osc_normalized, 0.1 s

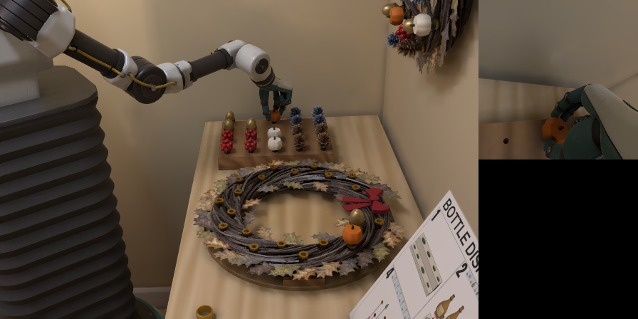R 657 -102 32, 0 0 -100, 94 35 0, 32, tips 16 25 124, 23 71 125, 6 73 125, -10 40 63, -21 39 57. Base. Camera -231 -1381 721, 45 76 -47, 84 -54 -6

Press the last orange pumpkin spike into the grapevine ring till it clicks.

[-0.006, -0.005, 0.104, 0.000, 0.000, 0.000, 0.65, 0.000, 0.000, 0.000, 0.000, 0.000, 0.000, -0.001, -0.006, 0.000, 0.000, 0.000, 0.000, 0.005, 0.008, -0.010, 0.000, 0.000, 0.000]
